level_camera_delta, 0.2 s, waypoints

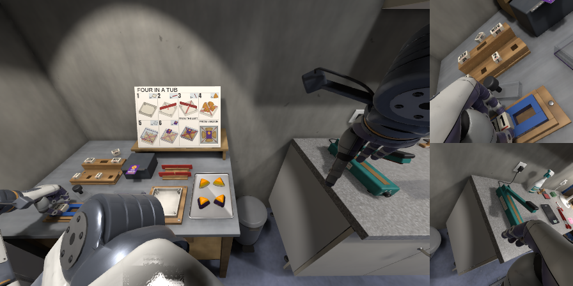R 264 220 216, 0 100 0, 73 0 68, 96, tips 15 -12 123, 21 106 124, 4 106 125, -13 107 122, -28 104 102. L -567 508 285, 2 100 0, 1 0 -100, 11, tips 15 -29 124, 15 -64 125, 7 -45 62, -10 -43 56, -22 -41 51. Base. Camera 550, 0 60 80, 100 0 0

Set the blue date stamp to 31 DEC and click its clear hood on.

L500504500500500500489t501484495i502515495m500500500r500501500l501501501 B500500500
